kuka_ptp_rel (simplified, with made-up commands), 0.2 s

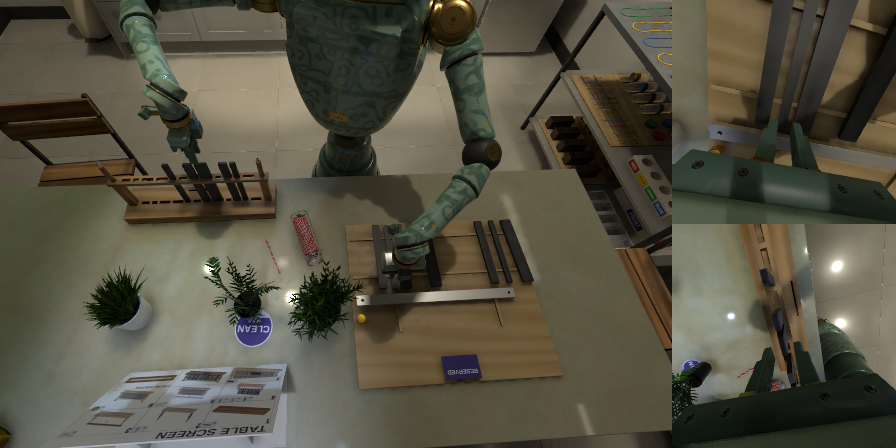R joints 100 61 -107 108 114 -92 -39, 440 -323 266, 2 -2 -100, -92 -39 -1, 28. L joints 51 37 -61 69 86 -94 -102, 508 313 78, 0 2 -100, -39 92 2, 19. Torso joints 401. Base. Camera 899 243 1013, -46 -14 -88, -34 94 2

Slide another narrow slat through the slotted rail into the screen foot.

R: PTP_REL {A1 0.48, A2 0.15, A3 0.13, A4 0.37, A5 0.54, A6 -0.62, A7 0.39}
L: PTP_REL {A1 -0.03, A2 0.07, A3 0.01, A4 0.12, A5 0.01, A6 0.00, A7 0.04}
